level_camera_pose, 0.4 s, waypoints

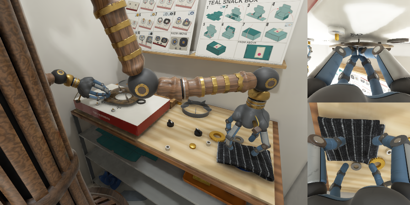R 371 464 505, -1 100 0, -39 -1 92, 100, tips 0 -59 179, 60 0 179, 0 60 179, -60 0 179. L -305 419 910, 80 53 30, -60 60 53, 0, tips 0 9 176, 10 -2 177, -1 -11 178, -10 0 179. Base. Camera 1362, -1 47 88, 100 1 0
R593616376499600500461499592100t500500500i500500500m500500500r500500500 L424605477580553530440560553000t500500500i500500500m500500500r500500500 B500500500

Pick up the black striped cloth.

R599619373500600500464500593100 L423605477580553529440560554000t500467472i451502452m501549450r550500449
